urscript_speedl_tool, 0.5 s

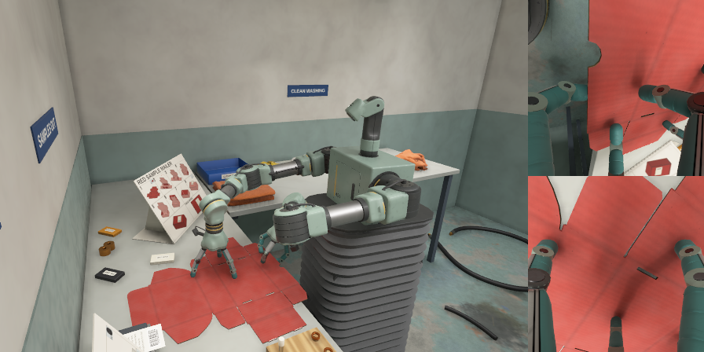R -162 686 973, 0 100 0, 88 0 47, 142, tips 0 -82 147, 72 41 147, -71 41 147. L 20 689 1038, -43 90 -5, -36 -22 -91, 61, tips 0 38 140, 34 -20 140, -33 -19 139. Base. Camera 701, 0 33 94, 100 -2 0

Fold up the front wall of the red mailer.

speedl(in_tool([0.000, 0.000, -0.001, 0.00, 0.00, 0.00]), a=5) # right
rq_move(14) # right
set_thumb([0.000, 0.000, 0.000]) # right
set_index([0.000, 0.000, 0.000]) # right
set_middle([0.002, -0.001, -0.001]) # right
speedl(in_tool([-0.039, 0.048, -0.040, 0.23, 0.31, 0.07]), a=5) # left
rq_move(229) # left
set_thumb([0.000, -0.037, -0.014]) # left
set_index([-0.048, 0.028, -0.022]) # left
set_middle([0.046, 0.026, -0.020]) # left
set_base([0.000, 0.000, 0.000])
